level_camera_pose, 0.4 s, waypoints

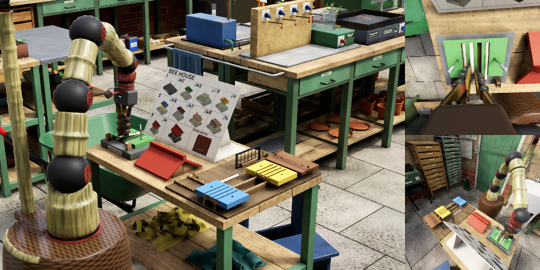R -310 882 2265, -7 100 -6, 68 0 -73, 9. Base. Camera 952, 0 37 93, 100 1 0
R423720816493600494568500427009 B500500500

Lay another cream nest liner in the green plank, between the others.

R423720816493600494568500427015
